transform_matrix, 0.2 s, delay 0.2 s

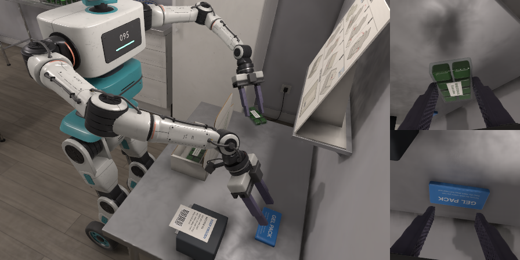R 748 -194 76, 60 0 -80, 0 100 0, 68. L 592 242 101, 47 -46 -75, 71 71 1, 58. Base. Camera 713 -696 741, -29 71 -64, 91 42 5
right matrix: -0.800 -0.001 0.600 0.748 -0.003 1.000 -0.002 -0.194 -0.600 -0.003 -0.800 0.076; gripper: 0.068
left matrix: -0.528 0.705 0.473 0.592 0.534 0.709 -0.461 0.242 -0.660 0.009 -0.751 0.101; gripper: 0.058
base: 0.000 0.000 0.000

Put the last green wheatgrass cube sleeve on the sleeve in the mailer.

right matrix: -0.807 0.012 0.590 0.749 0.010 1.000 -0.006 -0.191 -0.590 0.001 -0.807 0.071; gripper: 0.128
left matrix: -0.341 0.889 0.305 0.498 0.672 0.457 -0.582 0.259 -0.657 0.007 -0.754 0.112; gripper: 0.055
